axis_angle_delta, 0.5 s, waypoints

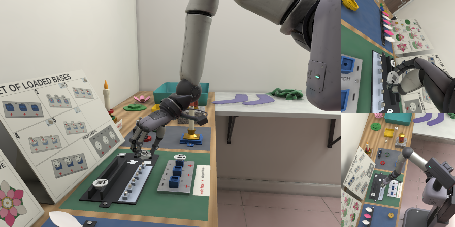R 478 -115 81, 30 4 -95, 64 73 23, 32, tips 13 16 105, 20 61 106, 5 61 105, -8 35 53. Base. Camera 304 532 353, 16 -96 -25, -99 -16 -1

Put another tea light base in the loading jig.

position: -7.3 -2.2 -1.4; rotation: -0.22 0.30 0.93 40.6; gripper: 3.0; thumb: 0.0 0.1 0.0; index: 0.0 -0.1 0.0; middle: 0.1 0.0 0.0; ring: 0.0 -0.1 0.1
base: 0.0 0.0 0.0
